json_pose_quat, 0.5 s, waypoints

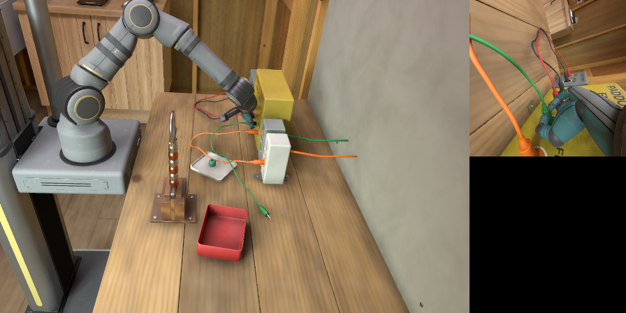R 546 165 48, 45 3 -89, -7 100 0, 1, tips 17 31 89, 15 51 92, 5 38 52. Base. Camera 375 -839 644, 10 81 -58, 99 -6 8
{"arm": {"position": [0.546, 0.165, 0.048], "rotation": [0.234, -0.033, 0.972, 0.008], "gripper": 0.001, "thumb": [0.017, 0.031, 0.089], "index": [0.015, 0.051, 0.092], "middle": [0.005, 0.038, 0.052]}, "base": [0.000, 0.000, 0.000]}

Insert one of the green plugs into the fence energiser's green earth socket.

{"arm": {"position": [0.544, 0.166, 0.048], "rotation": [0.233, -0.031, 0.972, 0.008], "gripper": 0.007, "thumb": [0.019, 0.026, 0.090], "index": [0.016, 0.055, 0.092]}}
